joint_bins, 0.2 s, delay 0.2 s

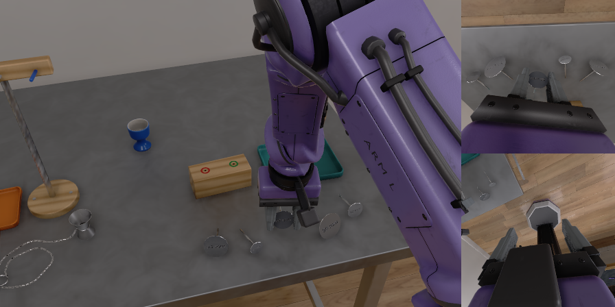R joints 142 11 61 95 114 92 -144, 424 12 312, 0 0 -100, 0 -100 0, 94. L joints 138 24 -2 109 -33 -28 23, 482 351 46, 11 2 -99, 1 100 2, 37. Torso joints 741. Camera -28 441 639, 76 0 -65, -3 -100 -3

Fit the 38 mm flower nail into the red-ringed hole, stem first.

128 128 128 128 128 128 128 255 133 109 125 129 107 127 113 1 128
